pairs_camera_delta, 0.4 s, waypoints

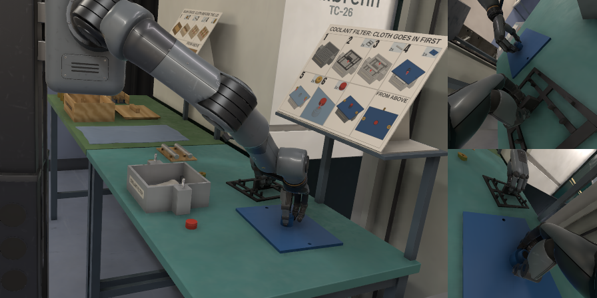R 182 193 1340, -9 96 28, 39 -22 89, 28, tips 16 21 124, 25 66 125, 6 65 125, -14 59 121. L 129 111 1610, 9 93 37, -47 -29 84, 6, tips 17 -35 123, 24 -57 125, 6 -56 124, -13 -55 121. Base. Camera 1366, 10 -96 -28

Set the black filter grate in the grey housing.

R: position x=+4 y=-44 z=-13 rotation rx=+0.0 ry=+0.0 rz=+0.0 grip=-15 thumb thumb_x=+4 thumb_y=+27 thumb_z=-8 index index_x=-1 index_y=-18 index_z=-6 middle middle_x=+0 middle_y=-8 middle_z=-3 ring ring_x=+0 ring_y=+0 ring_z=+0 | L: position x=-8 y=-40 z=-14 rotation rx=+0.9 ry=-3.8 rz=-1.0 grip=-6 thumb thumb_x=+4 thumb_y=-31 thumb_z=-15 index index_x=-2 index_y=+20 index_z=-8 middle middle_x=+0 middle_y=+8 middle_z=-3 ring ring_x=+0 ring_y=+4 ring_z=-2
